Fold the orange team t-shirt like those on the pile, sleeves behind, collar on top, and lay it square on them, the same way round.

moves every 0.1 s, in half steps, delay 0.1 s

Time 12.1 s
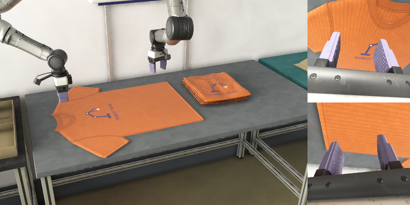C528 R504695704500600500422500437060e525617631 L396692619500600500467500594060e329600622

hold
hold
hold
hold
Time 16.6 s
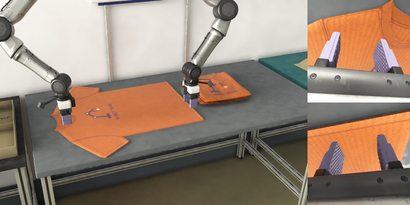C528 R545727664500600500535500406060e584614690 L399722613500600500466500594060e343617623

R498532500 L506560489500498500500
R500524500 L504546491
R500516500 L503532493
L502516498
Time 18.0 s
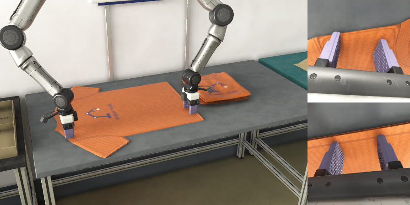C528 R545735664500600500535500406060e579619688 L400735611500600500465500594060e352624623

R500504500 L500504500
L500504500
L500506500
R500502500 L500506500
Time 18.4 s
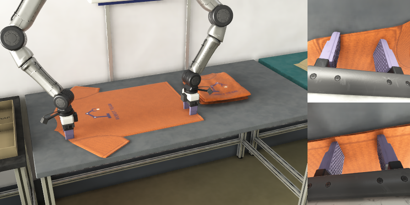C528 R545736664500600500535500406060e579619688 L400736611500600500465500594060e352624623

hold
R500502502
R500504500 L500504500
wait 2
R500502500500500500491 L500504500498500500491
hold
R500504500
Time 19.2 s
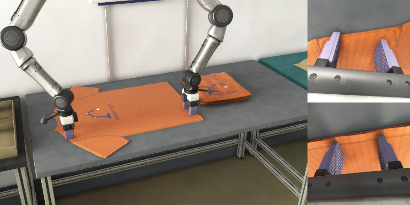C528 R545736664500600500535500406059e578619688 L400736611500600500465500594060e352624623

hold
R500504502500500500503 L500504500500500500496
L500504500500500500503
R500504500500500500496 L500504500500500500495
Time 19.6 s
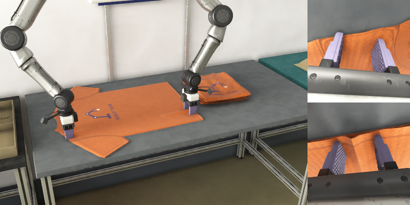C528 R545736664500600500535500406051e578619688 L400736611500600500465500594051e352624623

hold
L498502500500500500490
R500504502 L498504500500500500490
L500504500
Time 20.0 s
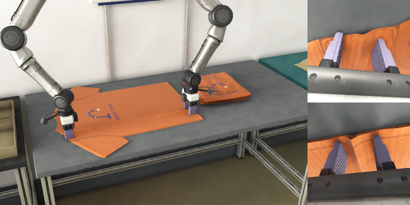C528 R545736664500600500535500406047e578619688 L400736611500600501465500594044e352624623

L500504500498500500504
R500504502500500500492 L500504500498500500497
hold
hold
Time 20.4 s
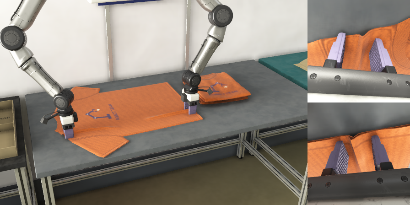C528 R545736664500600500534500406040e578619688 L400736611500600500465500594048e352624623

hold
hold
L500506500
R502504500500500500495 L500506500500500500492
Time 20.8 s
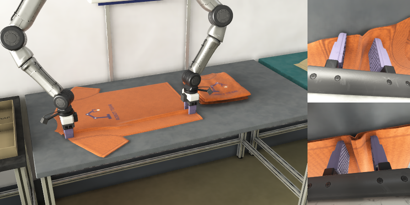C528 R545736664500600500534500406040e578619688 L400736611500600500465500594042e352624623

hold
L500504500
hold
R500502500
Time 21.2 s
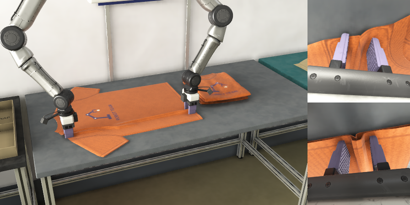C528 R545736664500600500534500406035e578619688 L400736611500600500465500594034e352624623

hold
R500504500500500500493 L500506500500500500494
hold
hold
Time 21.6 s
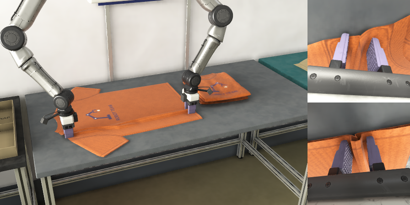C528 R545736664500600500534500406028e578619688 L400736611500600501465500594034e352624623

hold
hold
L498504500
R500504502500500500494 L498504500498500500494
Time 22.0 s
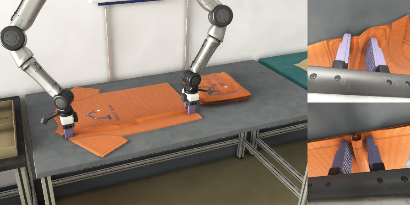C528 R545736664500600500534500406028e578619688 L400736611500600500465500594028e352624623

hold
L500506502
hold
hold
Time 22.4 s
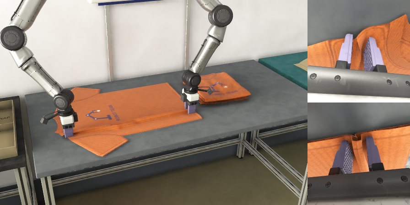C528 R544736664500600500534500406023e578619688 L400736611500600500465500594023e352624623

hold
R502504500500500500493 L500506500500500500493
hold
hold
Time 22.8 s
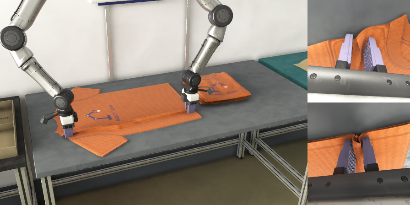C528 R545736664500600500534500406016e578619688 L400736611500600500465500594018e352624623

hold
R502502502500500500494 L498504500500500500494
hold
R500504500500498500494 L500506500500500500494
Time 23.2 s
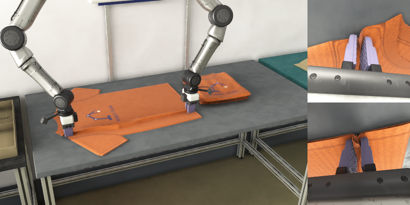C528 R545736664500600500534500406011e579619688 L400736611501600500465500594011e352624623

R500504500500498500494 L500506500500500502494
hold
hold
hold
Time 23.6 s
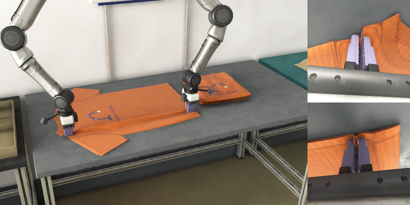C528 R545736664500600500535500406005e579619688 L400736611500600501465499594006e352624623

R500504502500500500490 L498506502498500500490
hold
hold
hold
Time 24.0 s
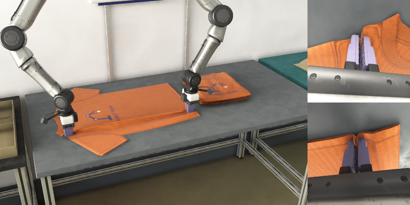C528 R545736664500600500535500406004e579619688 L400736611500600500465500594005e352624623

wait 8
R500496502502500500500 L497502503
R501490504 L497494505502500502500
R502480508502500500500 L495484507
R500472510502500502500 L493472508502500502500
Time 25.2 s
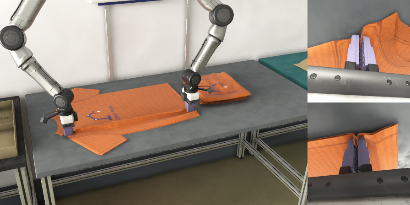C528 R545733665500600501535501406004e580617688 L399734611500600501465499594005e351623623

R498468511504500501500 L490466510504500501500
R497466513504500501500 L492464512504500501500
R495464515504500501500 L491464516504500501500
R496464519504500501500 L492464520504500501500
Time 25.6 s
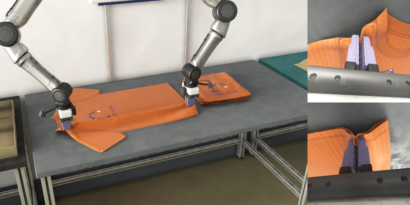C528 R544726668499600504535504406004e585613690 L398726614499600504465496594005e345619622

R494464520505500503500 L492464518505500503500
R492464520505500503500 L492466518505500503500
R492466520504500501500 L494466520504500501500
R491468523504500501500 L491466524504500501500
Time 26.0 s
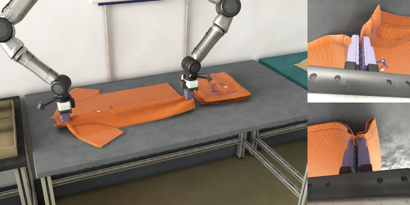C528 R542718672498600507535507407004e588608693 L396719618497600507465493594005e341614622

R491468524504500501500 L489468525504500501500
R491468526504500501500 L489468525505500503500
R491468526504500501500 L489468527507500503500
R489470527505500503500 L490468529e480482511
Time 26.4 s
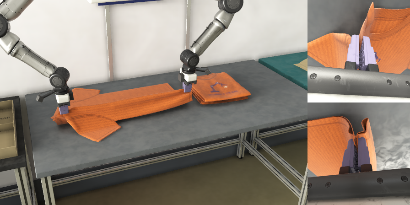C528 R540711678497599510535510407004e591604696 L394711624496599510466489593005e336609622

R489472527505500503500 L489472527504500501500
R491476526504500501500 L489478525
R494484518 L493484516502500502500
R495490513502500500500 L494488511502500502500
